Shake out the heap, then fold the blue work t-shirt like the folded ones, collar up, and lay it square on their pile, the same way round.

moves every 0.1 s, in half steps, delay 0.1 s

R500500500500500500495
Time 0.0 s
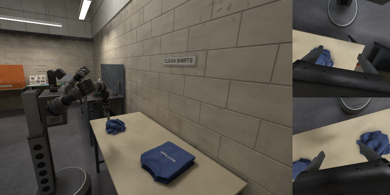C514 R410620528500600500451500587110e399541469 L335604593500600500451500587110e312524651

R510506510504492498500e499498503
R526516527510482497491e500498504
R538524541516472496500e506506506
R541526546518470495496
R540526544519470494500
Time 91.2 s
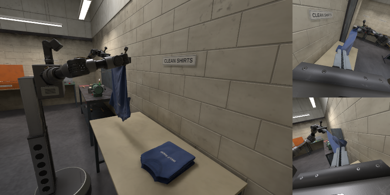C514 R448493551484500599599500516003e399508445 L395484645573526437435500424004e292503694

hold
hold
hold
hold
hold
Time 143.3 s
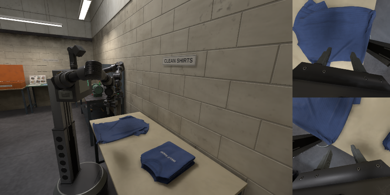C514 R423612522500599512596504471060e415514460 L421611600500599488405496468061e417511662

R500544500e500546500 L498544501e500546500
R497544499e500544500 L498544501e500544500
R498540501e500540500 L500542500e500542500
R500542500e500542500 L500542500e500542500
R500542500e500542500 L500542500e500542500
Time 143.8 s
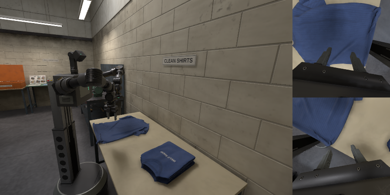C514 R423622522500599512596504471060e415525460 L421622600501599488405497468061e417522662

R500540500e500542500 L500540500e498540501
R500542500e500544500 L500542500e500544500
R500540500e499542498 L500540500e500542500
R500542500e500542500 L498542501e500542500
R500542500e500540500 L500542500e500540500
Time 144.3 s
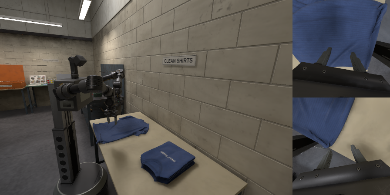C514 R423633522500599512596504471060e415535460 L421632600501599488405497468061e417532662

R500540500e500540500 L500540500e500540500
R500538500e500538500 L500538500e500540500
R500534500e497536499 L500534500e498536501
R498528501e495530498 L498528501e496530500
R498516501 L500516500e496518500
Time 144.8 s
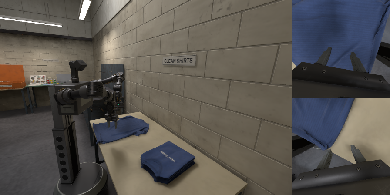C514 R423642522500599512596504471060e415544460 L421641600501599488405497468061e417541662

hold
hold
hold
hold
L500500500
B494500500
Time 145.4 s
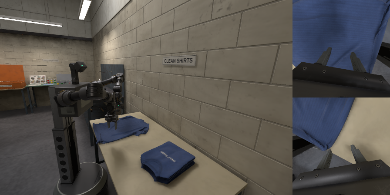C514 R423642522500599512596504471060e415545460 L421642600501599488405497468061e416542662

B480500500
B465500500
R488494500 B458500500
B461500500
B472500500
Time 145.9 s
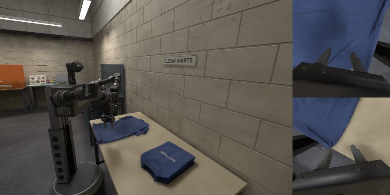C514 R409642522500599512596504471060e399545460 L406642600501599488405497468061e400542662

B489500497
B499500487
B501500471
R500502496 L500500496 B500500454
B500500440
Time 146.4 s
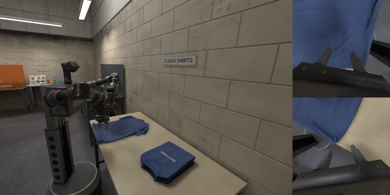C514 R403643517500599512594504466060e388545453 L405643595499599488404496473061e404542654

R490496494 B500500432
L501500497 B500500430
R504502500 B500500435
B500500443
B500500456
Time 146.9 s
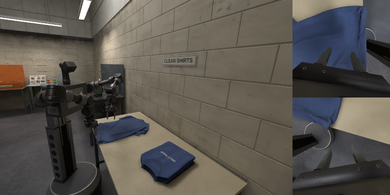C514 R387642492503599512583504444060e358545434 L407642567497599488400496496061e422542626

R496498502 B500500472
L499500503 B502500489
R505500504 L503502505 B511500499
B526500502
B541500501
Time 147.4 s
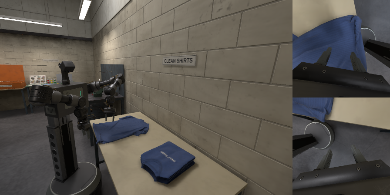C514 R383642486505599511579503439060e356545430 L409641560497599488400497503061e429542618

B552500501
B558500501
B557500501
B552500501
B542500501
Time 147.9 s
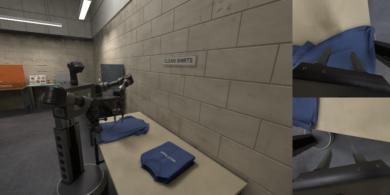C514 R411642476504599511579504439060e383545420 L436642550496599489400496503061e455542609

B527500501
hold
B503500506
B501500516
R497498504 B502500528
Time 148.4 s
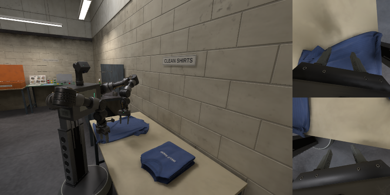C514 R420642474504599511580504440060e393545419 L444642548496599489400497502061e461542609

R506502503 B502500539
L506504503 B503500548
R502500504 B504500557
B504501565
R499498503 L496498502 B505501572
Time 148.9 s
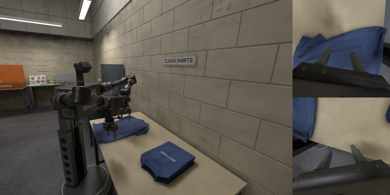C514 R434642490502599512589504454060e418545432 L446642567498599488401497485061e451542631

B505501577
B506501579
L501500502 B506501583
B506501583
B505501581
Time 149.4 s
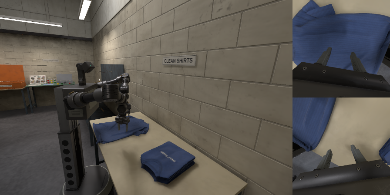C514 R451642520498599512598504481060e452545461 L440642598502599488409496458061e426542661

B505501579
B505501574
B505501569
B505501562
B504501554
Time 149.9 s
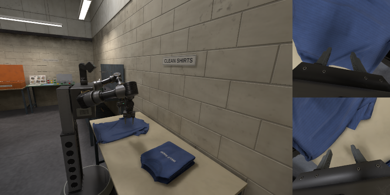C514 R458642553495599511600504508060e475545495 L427642624505599489424497435061e397542681

R499500498 B503500544
L500500496 B502500534
B501500524
R500500496 B501500513
L502498499
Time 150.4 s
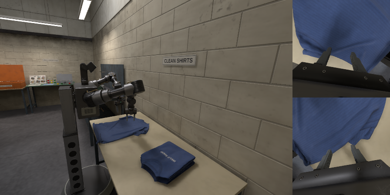C514 R458642569494599510598504521060e482545510 L418642635507599490433497426061e384542687

hold
hold
L499500498
hold
hold
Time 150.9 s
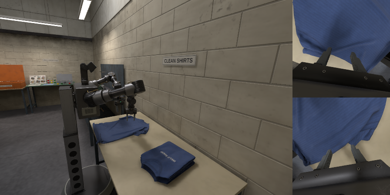C514 R458642568494599510598504522060e482545510 L418642635506599490434497425061e384542687

hold
R525510521499500498500 L527510520501500502500
R551520543496500497500 L555520538504500503497
R568526558 L575526553504500503500
R569528560495502498497 L575528554505500502500
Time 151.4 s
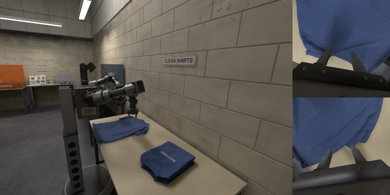C514 R466645575495600509598503522060e482548516 L426645641505599491433497425058e386545686

R567526556496502497500 L572526552505502502500
R565524556495500496500 L570526548505502502500
R567524555e490516565 L571524550505500502500e533518473
R567524556495500496500 L573526549505500502500e538520465
R568526558 L574526551505500502500e539522463
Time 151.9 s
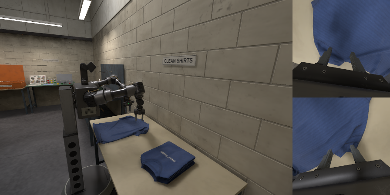C514 R483651589496600505598502521057e480552531 L444651653503600495433498426058e394550680

R566526557495502496500 L574526551505502502500e539532463
R567526555 L574524551e539544463
R567524555495500496500 L571526550505500502497e545556453
R569526556495500496500e462554589 L572528552505500502500e550564441
R564524554e458562589 L567526548505500502500e550566429
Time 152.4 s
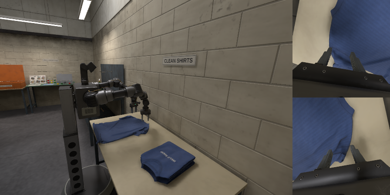C514 R499658603499600501598501520057e474562552 L462658666500600498433499426055e405562669

R540516535498502496500e469546560 L544516531e534550449
L517506511
hold
R499498498
R500500500
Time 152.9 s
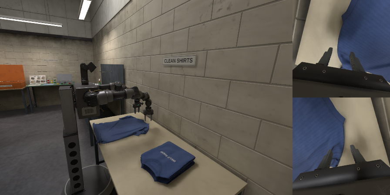C514 R504659607500600500598500520057e469567559 L467660670500600500433500426055e409568662

hold
hold
hold
hold
hold
